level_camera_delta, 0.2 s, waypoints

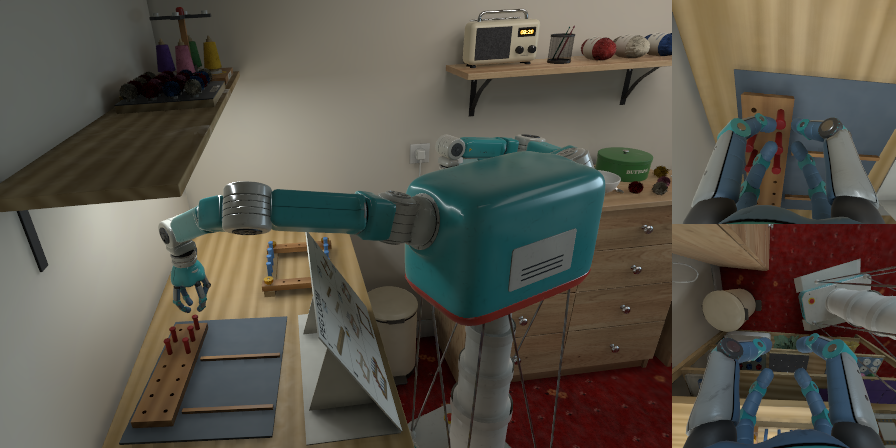R 329 645 1378, 0 100 -2, -55 -2 -83, 40, tips 0 -27 123, 27 0 123, 0 26 123, -26 0 123. L -397 692 982, 0 100 1, 63 0 78, 26, tips 0 20 123, 20 0 123, 0 -20 123, -20 0 123. Base. Camera 792, -2 44 90, 100 5 0

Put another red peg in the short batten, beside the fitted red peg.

R500500500500500500501t500500500i500500500m500500500r500500500 L494527496500500500499i500500500m500499500r500500500 B500500500
